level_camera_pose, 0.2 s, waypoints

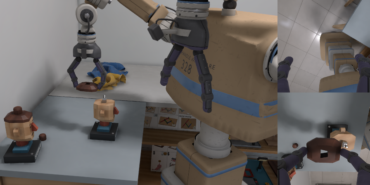R -163 328 869, -1 100 0, 99 1 -10, 66, tips 0 -42 146, 0 41 146. L 101 201 514, 0 100 0, -46 0 89, 126, tips 0 75 146, 0 -74 147. Base. Camera 1299, 2 37 93, 100 -4 0
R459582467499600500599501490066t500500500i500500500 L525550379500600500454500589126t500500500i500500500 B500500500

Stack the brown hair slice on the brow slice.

R470583466500600501600500492051t500513498i500480497
